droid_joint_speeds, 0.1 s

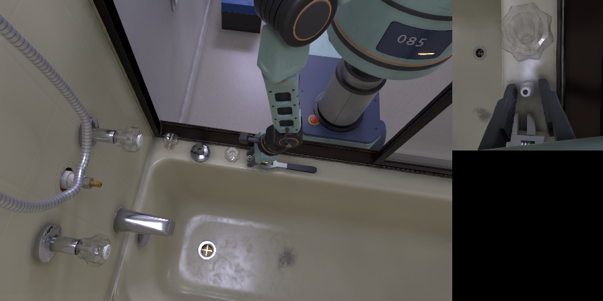R joints 51 104 10 86 -147 37 -6, 329 -327 389, 7 -40 -92, -98 -17 0, 27. Torso joints 141. Camera 730 -337 1373, -40 -6 -92, -15 99 0

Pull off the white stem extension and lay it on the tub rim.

[0.02, -0.21, 0.01, 0.30, -0.02, 0.09, 0.05, 0.65, 0.000]
